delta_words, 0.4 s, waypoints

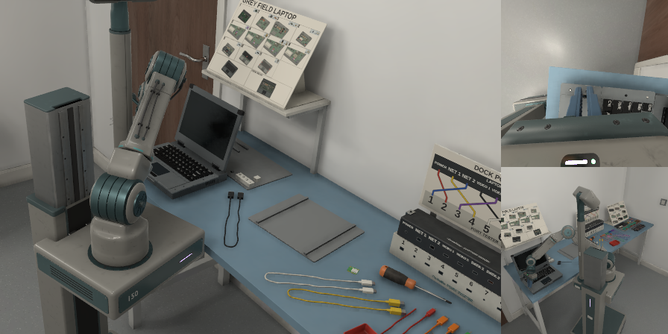R -330 941 1821, -25 95 19, 63 1 78, 8. Base. Camera 1013, 4 48 87, 100 -8 0

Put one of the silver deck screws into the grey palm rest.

R down 6 away 4 tipaway 0 close 7 B500500500
